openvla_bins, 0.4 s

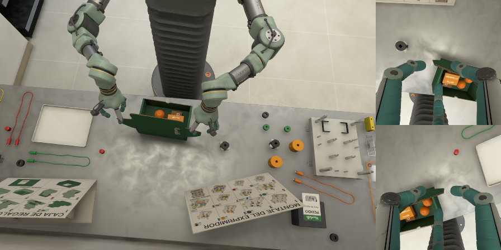R -294 -41 956, -7 57 82, -53 -72 45, 53, tips 0 -35 147, 30 17 147, -30 17 147. L 53 11 950, -14 51 85, -74 52 -43, 53, tips 0 35 147, 30 -17 147, -30 -17 147. Base. Camera 1149, 2 -30 -95

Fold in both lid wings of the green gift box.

126 143 150 128 128 128 78 128 132 128 124 126 128 131 126 128 123 146 155 128 128 128 96 128 128 128 128 128 128 128 128 128 128 128 128
